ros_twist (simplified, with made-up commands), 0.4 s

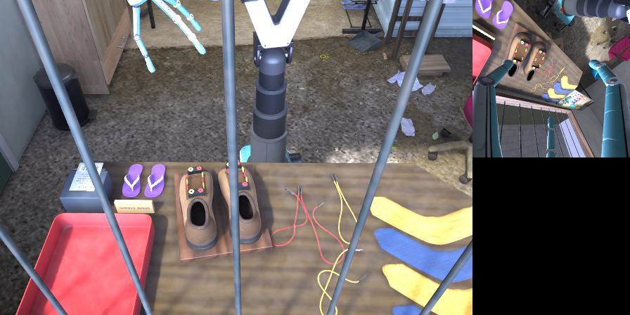R 374 -319 1278, 18 46 -87, -8 89 46, 175, tips 0 -96 200, 83 48 200, -83 48 200. Base. Camera 1298 -304 1835, -69 8 -72, 14 99 -2

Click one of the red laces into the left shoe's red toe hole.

twist: {linear: {x: 0.018, y: -0.021, z: -0.069}, angular: {x: 0.11, y: 0.03, z: 0.00}}
gripper: {position: 0.175}
thumb: {thumb_x: 0.000, thumb_y: 0.000, thumb_z: 0.000}
index: {index_x: 0.000, index_y: 0.000, index_z: 0.000}
middle: {middle_x: 0.000, middle_y: 0.000, middle_z: 0.000}
cmd_vel: {linear: {x: 0.000, y: 0.000}, angular: {z: 0.000}}
